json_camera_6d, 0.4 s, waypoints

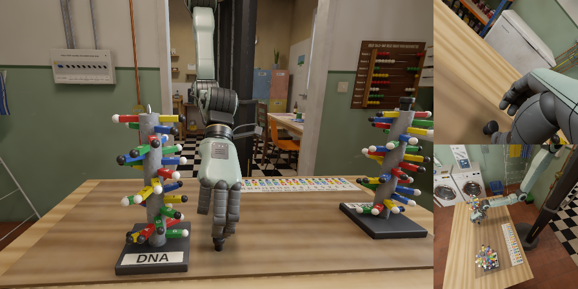R 8 154 443, -11 97 21, 5 22 -98, 41, tips 20 26 149, 31 86 150, 8 86 149, -13 49 80. Base. Camera 342, 1 -96 -26
{"arm": {"position": [0.008, 0.154, 0.443], "rotation": [0.992, 0.101, 0.073, 0.049, 0.216, -0.975], "gripper": 0.041, "thumb": [0.020, 0.026, 0.149], "index": [0.031, 0.086, 0.150], "middle": [0.008, 0.086, 0.149], "ring": [-0.013, 0.049, 0.080]}, "base": [0.000, 0.000, 0.000]}

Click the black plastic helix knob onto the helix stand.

{"arm": {"position": [0.006, 0.166, 0.447], "rotation": [0.992, 0.099, 0.080, 0.058, 0.215, -0.975], "gripper": 0.040, "thumb": [0.020, 0.028, 0.148], "index": [0.031, 0.084, 0.150], "middle": [0.008, 0.084, 0.149], "ring": [-0.013, 0.049, 0.080]}, "base": [0.000, 0.000, 0.000]}
